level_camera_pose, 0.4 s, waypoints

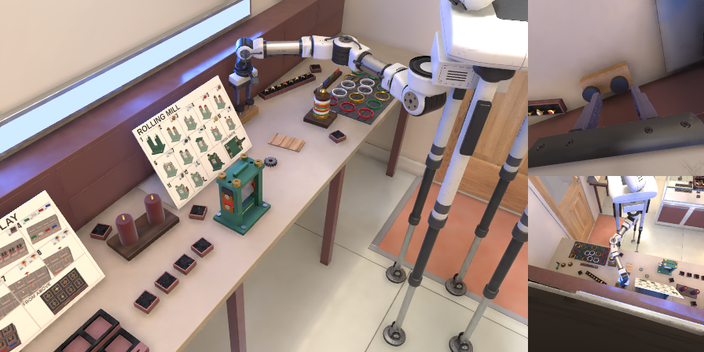R -86 996 1604, -8 99 9, -71 1 -71, 50. Base. Camera 1110, 0 66 75, 100 0 0
R478749651492599509429501429050 B500500500

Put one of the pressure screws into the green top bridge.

R476760651492599509429500429050
